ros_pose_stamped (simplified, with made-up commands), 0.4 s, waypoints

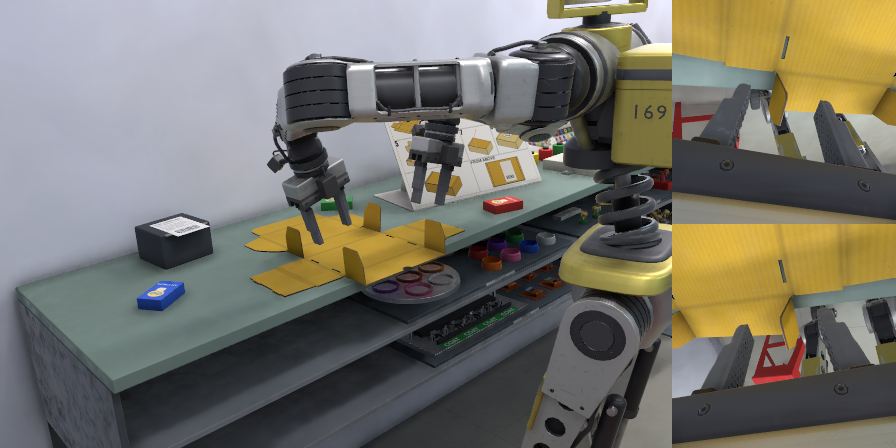R 369 -38 102, 8 27 -96, -25 -93 -28, 60. L 435 205 103, -7 -27 -96, -25 -93 27, 60. Base. Camera -286 1100 487, 59 -74 -31, -80 -60 -7
right_pose: {position: {x: 0.3695, y: -0.0378, z: 0.1021}, orientation: {x: -0.981, y: 0.128, z: -0.020, w: 0.142}}
right_gripper: {position: 0.0599}
left_pose: {position: {x: 0.4353, y: 0.2052, z: 0.1027}, orientation: {x: 0.982, y: -0.127, z: -0.017, w: 0.138}}
left_gripper: {position: 0.0597}
base: {forward: 0.0000, left: 0.0000, turn_left: 0.000}

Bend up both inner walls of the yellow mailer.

right_pose: {position: {x: 0.4049, y: -0.1430, z: 0.0639}, orientation: {x: -0.991, y: 0.130, z: -0.004, w: 0.035}}
left_pose: {position: {x: 0.5183, y: 0.2783, z: 0.0648}, orientation: {x: 0.991, y: -0.131, z: -0.004, w: 0.036}}
base: {forward: -0.0001, left: 0.0000, turn_left: 0.000}
